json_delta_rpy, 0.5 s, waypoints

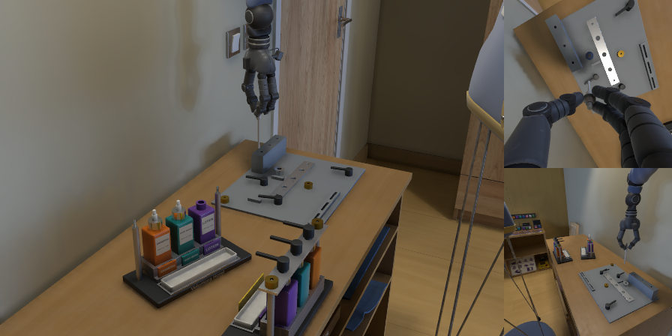R 603 -561 246, 0 0 -100, -53 85 0, 12, tips 0 -19 177, 15 16 178, -15 17 178. Base. Camera 705 1091 841, -5 -90 -43, -100 5 1

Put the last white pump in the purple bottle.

{"arm": {"position": {"x": 73.1, "y": 176.7, "z": 29.2}, "rotation": {"roll": 0.7, "pitch": 0.1, "yaw": 4.0}, "grip": 0.00, "thumb": {"thumb_x": 0.0, "thumb_y": 4.2, "thumb_z": -1.8}, "index": {"index_x": 0.0, "index_y": -3.0, "index_z": -0.9}, "middle": {"middle_x": 0.0, "middle_y": -3.3, "middle_z": -1.2}}, "base": {"forward": 0.1, "left": 0.0, "turn_left": 0.0}}
